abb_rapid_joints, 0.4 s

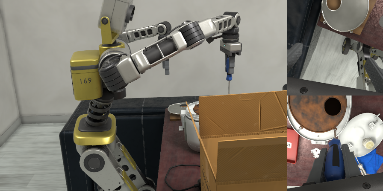R joints 114 -2 -110 53 -58 90 42, 516 15 323, -3 0 -100, -14 99 0, 24. L joints 132 98 -120 128 93 -103 31, 287 391 241, 0 0 -100, 0 -100 0, 110. Torso joints 396. Base. Camera 97 -1621 817, 3 94 -33, 100 -6 -7
T_ROB_R: MoveAbsJ [113.9,-1.6,-109.6,53.0,-57.9,90.4,42.5], vmax, fine, tool0;
T_ROB_R: g_MoveTo 23.9;
T_ROB_L: MoveAbsJ [132.4,98.4,-120.1,127.8,92.8,-102.9,31.3], vmax, fine, tool0;
T_ROB_L: g_MoveTo 110.0;
Set_torso [396.0];
Set_base [0.0,0.0,0.0];

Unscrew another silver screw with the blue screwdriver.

T_ROB_R: MoveAbsJ [116.7,-3.4,-116.5,52.3,-51.1,88.0,92.7], vmax, fine, tool0;
T_ROB_R: g_MoveTo 0.0;
T_ROB_L: MoveAbsJ [132.2,98.5,-120.3,127.9,92.6,-102.7,31.3], vmax, fine, tool0;
Set_torso [397.4];
